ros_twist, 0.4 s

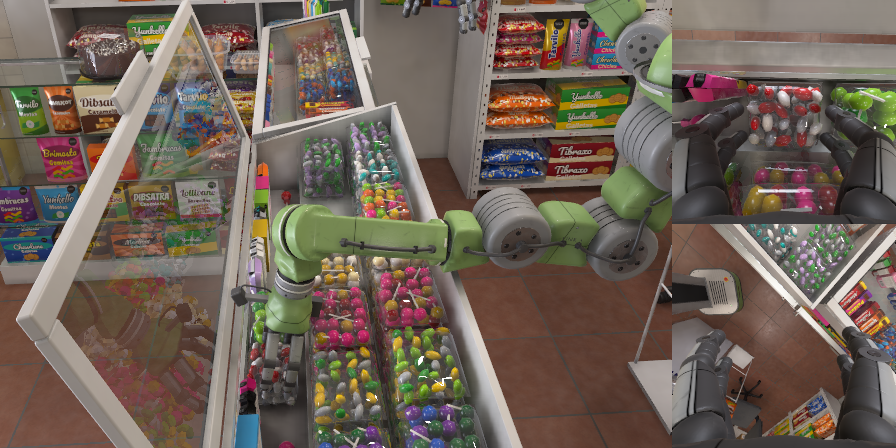R 662 -79 437, 5 6 -100, 100 0 5, 126, tips 18 -74 147, 18 74 147, -18 74 147, -18 -74 147. L 469 630 69, 15 15 -98, 70 -71 0, 91, tips 18 54 147, 18 -53 147, -18 -53 147, -18 54 147. Camera -125 1151 832, 56 -63 -54, -75 -66 -1

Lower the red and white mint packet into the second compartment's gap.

right_twist: {linear: {x: 0.000, y: 0.000, z: 0.000}, angular: {x: 0.00, y: 0.00, z: 0.00}}
right_gripper: {position: 0.126}
right_thumb: {thumb_x: 0.000, thumb_y: 0.000, thumb_z: 0.000}
right_index: {index_x: 0.000, index_y: 0.000, index_z: 0.000}
right_middle: {middle_x: 0.000, middle_y: 0.000, middle_z: 0.000}
right_ring: {ring_x: 0.000, ring_y: 0.000, ring_z: 0.000}
left_twist: {linear: {x: -0.001, y: -0.001, z: 0.011}, angular: {x: 0.00, y: 0.00, z: 0.00}}
left_gripper: {position: 0.070}
left_thumb: {thumb_x: 0.000, thumb_y: 0.000, thumb_z: 0.000}
left_index: {index_x: 0.000, index_y: 0.000, index_z: 0.000}
left_middle: {middle_x: 0.000, middle_y: 0.000, middle_z: 0.000}
left_ring: {ring_x: 0.000, ring_y: 0.000, ring_z: 0.000}
